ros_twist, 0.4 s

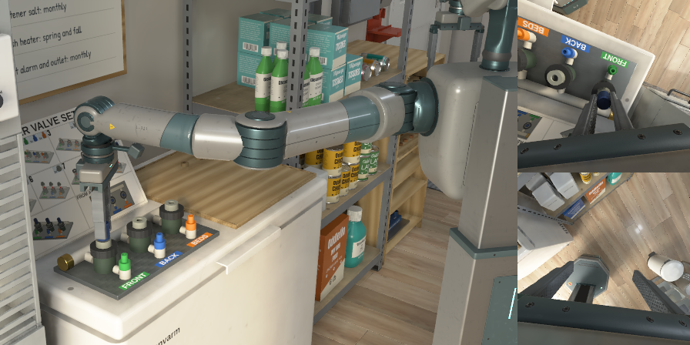R 504 -140 1162, 0 0 -100, 0 -100 0, 128. L 8 911 962, 0 0 -100, -96 29 0, 27. Base. Camera -1382 915 1691, 89 -22 -40, -23 -97 4

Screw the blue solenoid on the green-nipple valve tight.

right_twist: {linear: {x: 0.000, y: 0.000, z: 0.000}, angular: {x: 0.00, y: 0.00, z: 0.00}}
right_gripper: {position: 0.128}
left_twist: {linear: {x: 0.000, y: 0.000, z: 0.000}, angular: {x: 0.00, y: 0.00, z: 0.00}}
left_gripper: {position: 0.038}
cmd_vel: {linear: {x: 0.000, y: 0.000}, angular: {z: 0.000}}
